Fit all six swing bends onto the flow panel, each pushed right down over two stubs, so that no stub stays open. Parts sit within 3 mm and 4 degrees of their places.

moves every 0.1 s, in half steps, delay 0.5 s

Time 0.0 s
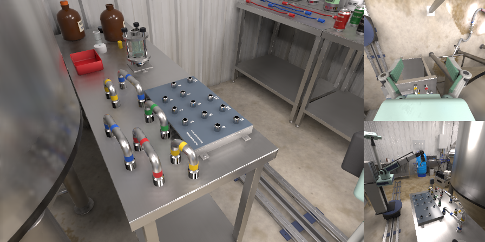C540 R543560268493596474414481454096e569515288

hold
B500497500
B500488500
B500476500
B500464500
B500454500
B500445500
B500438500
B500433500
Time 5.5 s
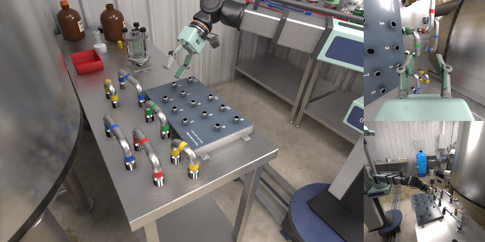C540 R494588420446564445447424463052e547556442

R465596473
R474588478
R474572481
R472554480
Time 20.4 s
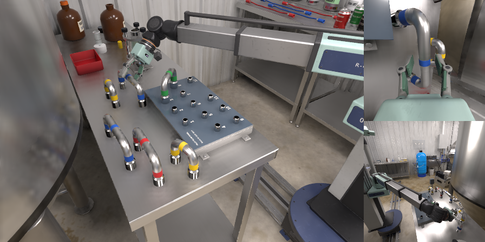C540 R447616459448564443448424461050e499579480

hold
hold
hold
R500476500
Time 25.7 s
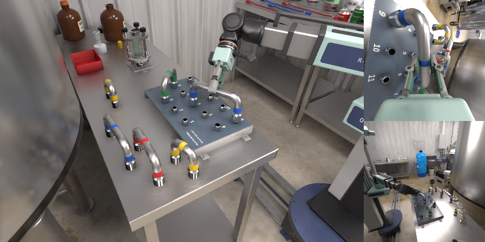C540 R526606415468564430463423447024e566571443

hold
R500506500501500499514
hold
hold
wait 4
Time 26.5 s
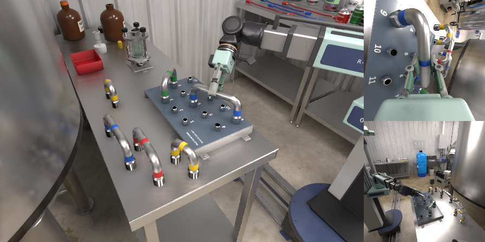C540 R526607415468564430463423447024e566572443

hold
R512484517
R522466532
R530444544
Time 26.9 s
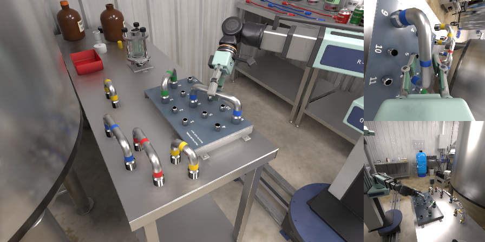C540 R526607415469564430463424447038e566572443

R525430543
R489426520500504500500
R446430493503508500514
R403448469504512498500
R378466454504514498500
R368480450501516499500
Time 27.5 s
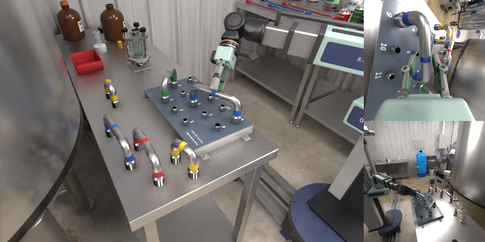C540 R530601420469564430463424447038e569566448

R365488451501516499500
R364492449501518499500
R364492449501518501500
R364494449501520501500
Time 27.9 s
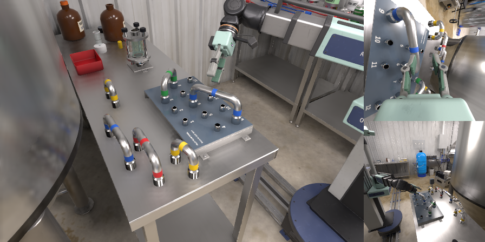C540 R521592419466565432460425447051e560558445

R364492449500520503500
R365492451499520501500
R365492451497522503500
R365494451497522503500
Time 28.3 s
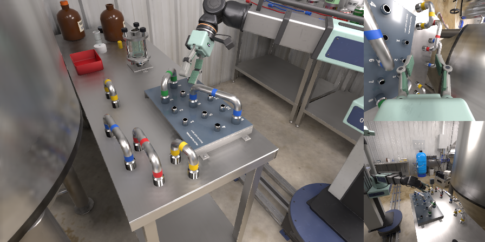C540 R500590411461567436455426450052e543555437

R367498449497522503500
R378520454497520503500
R396544462497516503500
R428560474497512503500
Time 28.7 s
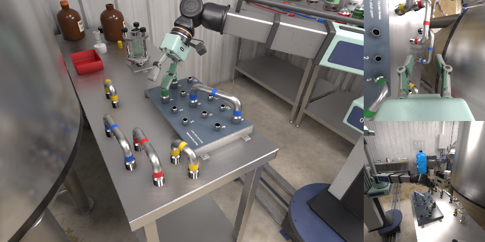C540 R479588403454566441450426455052e526554429

R461562486
R484546493
R497530497
R500516500
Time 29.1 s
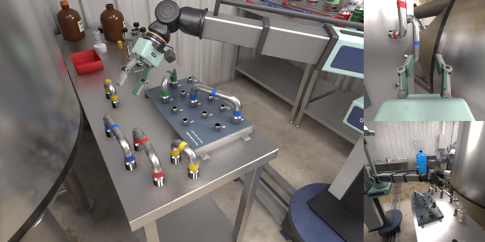C540 R458589396447565445446425462052e511556421

hold
hold
hold
hold
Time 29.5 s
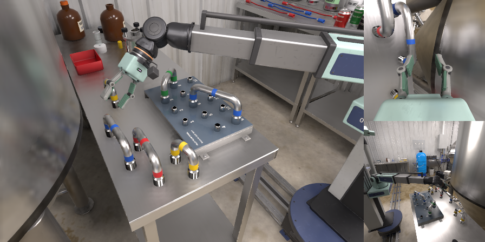C540 R451598393444564447446424465052e507564419

R497524497
R493548496
R488572492500502500500
R483580489
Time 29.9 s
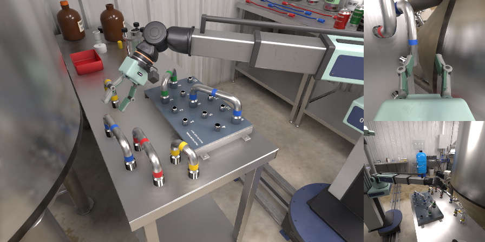C540 R451599393444564447446424465052e508565419

R475570482
R471558481
R475536485
hold
R493506496
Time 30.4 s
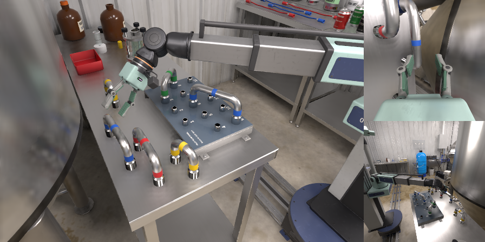C540 R450607393444564447446424465052e506572418

R499500499500500500460
R499500499500500500460
R500500500500500500460
R500500500500500500464
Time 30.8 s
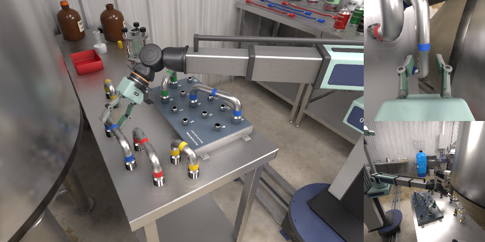C540 R446615390444564447446424465052e503579416

hold
hold
hold
hold
